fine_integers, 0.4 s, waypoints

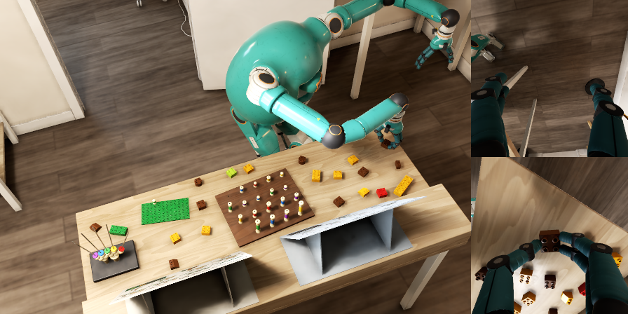R 512 38 823, 0 0 -100, 100 -3 0, 25, tips 0 -20 144, 12 22 145, -12 22 145. L 483 498 908, 0 0 -100, 70 71 0, 126, tips 0 75 145, 12 -74 147, -12 -74 147. Base. Camera 875 -1250 2362, -42 44 -79, 77 63 -6
51205,3841,82283,22537,21861,-12,2518,0,-2028,14364,1151,2187,14547,-1152,2212,14532,48303,49826,90830,11882,29067,74,12610,0,7514,14545,1152,-7406,14654,-1151,-7406,14654,0,0,0

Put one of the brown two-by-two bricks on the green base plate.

43550,-7116,87863,22263,22152,-49,1108,0,743,12978,1151,-184,13647,-1152,-60,13621,48300,49818,90838,11884,29074,87,12610,0,7514,14545,1152,-7406,14654,-1152,-7407,14654,-17,-19,0
